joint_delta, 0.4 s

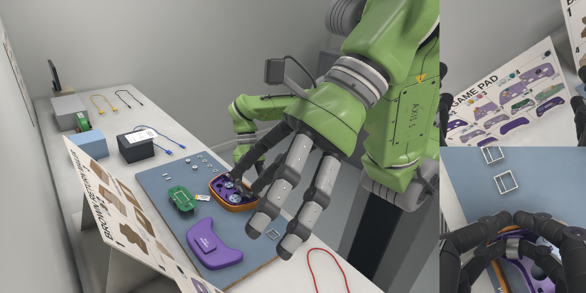R joints -7 -43 83 54 64 -107 44, 412 -30 65, 2 50 -87, 100 -3 0, 0, tips 18 -8 145, 18 8 144, -18 13 146, -18 -15 147. L joints 23 7 58 92 118 160 168, 554 361 401, 64 12 -76, -16 -94 -29, 126, tips 18 74 147, 18 -74 147, -18 -74 147, -18 74 147. Torso joints 762. Base. Camera 654 596 622, -19 -84 -51, -98 22 0

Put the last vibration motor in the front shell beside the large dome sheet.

R500500499500499501499520t500490502i500510502m500505500r500497500 B500500500
